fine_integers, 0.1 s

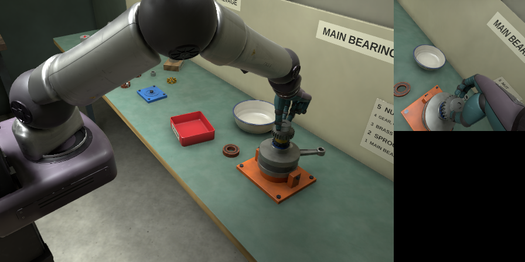R 596 -196 196, -1 0 -100, 98 19 -1, 36, tips 13 16 125, 24 67 125, 6 68 125, -10 42 56, -22 41 51. Base. Camera -71 -602 692, 53 62 -58, 75 -66 -1
59553,-19638,19587,-19958,-24191,60,3621,1342,1615,12502,2369,6704,12488,634,6766,12480,-952,4195,5602,-2180,4131,5084,0,0,0

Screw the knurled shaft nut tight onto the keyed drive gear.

60878,-18556,19675,-20007,-24237,-19,3602,1448,1990,12402,2368,7244,12487,634,7314,12480,-965,4214,5590,-2147,4133,5077,17,16,6
